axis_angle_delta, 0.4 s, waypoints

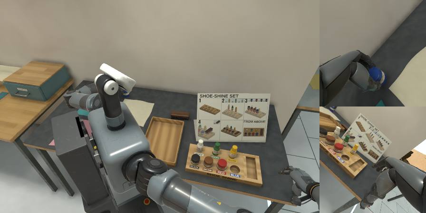R 614 -415 175, 9 15 -98, 51 84 17, 96, tips 17 -13 122, 29 106 123, 6 107 125, -18 107 121. L 290 730 61, 0 0 -100, -84 -54 0, 44, tips 17 -16 124, 26 -78 125, 6 -75 125, -13 -40 67. Base. Camera -29 -545 994, 33 68 -66, 89 -46 -3

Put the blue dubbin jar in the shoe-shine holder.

right position: 0.0 0.0 0.0; thumb: 0.0 0.0 0.0; ring: 0.0 0.0 0.0
left position: 0.0 0.0 0.0; gripper: 2.5; thumb: 0.0 -1.2 -0.2; index: -0.1 0.8 -0.1; middle: 0.0 0.4 -0.1; ring: 0.0 0.0 -0.3
base: 0.0 0.0 0.0
